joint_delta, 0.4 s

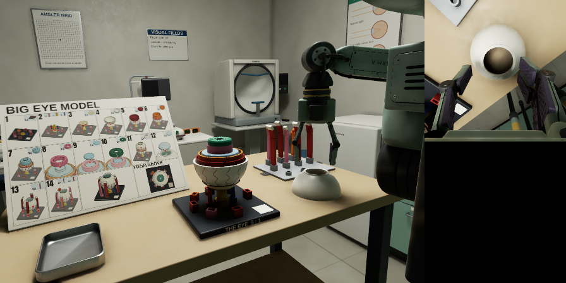R joints 74 106 -59 134 -57 99 101, 516 -10 98, 1 0 -100, -57 -82 0, 71. Torso joints 581. Base. Camera -59 412 282, 95 -25 -20, -26 -96 -4

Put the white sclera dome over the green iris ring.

R510494494505491499492500 T501 B500500500
